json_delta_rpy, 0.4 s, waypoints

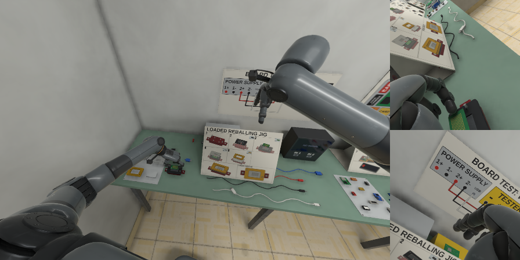R 597 -88 475, 0 0 -100, 100 0 0, 96, tips 17 -13 122, 29 106 123, 6 107 125, -18 107 121. L 540 277 40, 2 -1 -100, -29 96 -2, 25, tips 18 -18 108, 27 -75 110, 6 -44 67, -13 -41 60. Base. Camera 131 24 742, 72 22 -66, 29 -96 0

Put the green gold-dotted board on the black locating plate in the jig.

{"right": {"position": {"x": -0.2, "y": 0.2, "z": 0.1}}, "left": {"position": {"x": 0.5, "y": -1.3, "z": -1.7}, "rotation": {"roll": 0.0, "pitch": 0.1, "yaw": -0.7}, "grip": 0.11, "thumb": {"thumb_x": 0.4, "thumb_y": -3.0, "thumb_z": -1.2}, "index": {"index_x": 0.0, "index_y": 3.3, "index_z": -0.6}, "middle": {"middle_x": 0.0, "middle_y": 0.0, "middle_z": -0.1}, "ring": {"ring_x": 0.1, "ring_y": 0.0, "ring_z": -0.1}}}
